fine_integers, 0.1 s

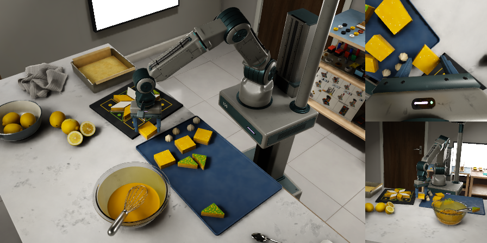R 606 23 73, 0 0 -100, 87 -49 0, 74. Base. Camera 975 954 1004, -36 -65 -67, -87 49 1
60576,2342,7305,27125,15803,64,7384,0,0,0

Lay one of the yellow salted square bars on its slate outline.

61137,-3444,7294,27012,15978,41,7071,0,1,-1
